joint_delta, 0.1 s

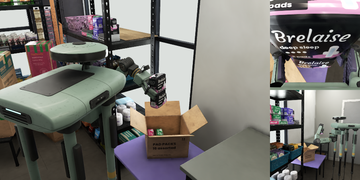R joints -30 83 30 138 63 73 -17, 394 -268 1155, -16 -87 -46, -98 18 -1, 86. Torso joints 603. Base. Camera -617 -675 1641, 81 44 -40, 47 -88 -2

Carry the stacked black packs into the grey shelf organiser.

R500500499500500500500499 B509526501
